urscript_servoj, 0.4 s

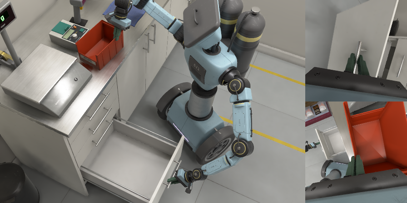R joints 138 52 -97 89 -68 103 18, 434 -307 851, 33 10 -94, 36 -93 3, 3. L joints 41 52 -89 71 -9 10 -35, 485 313 201, 58 -47 -66, 33 -60 72, 12. Torso joints 5. Camera 1038 831 2090, -35 -46 -82, -82 58 3
servoj([2.4090, 0.9160, -1.6857, 1.5449, -1.1883, 1.8038, 0.3159]) # right
rq_move(249) # right
servoj([0.7230, 0.9147, -1.5469, 1.2321, -0.1575, 0.1779, -0.6025]) # left
rq_move(228) # left
set_torso([0.005])

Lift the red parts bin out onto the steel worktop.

servoj([2.3972, 0.9339, -1.6875, 1.5820, -1.2013, 1.7837, 0.3261]) # right
rq_move(255) # right
servoj([0.7247, 0.9130, -1.5539, 1.2310, -0.1562, 0.1743, -0.5970]) # left
rq_move(255) # left
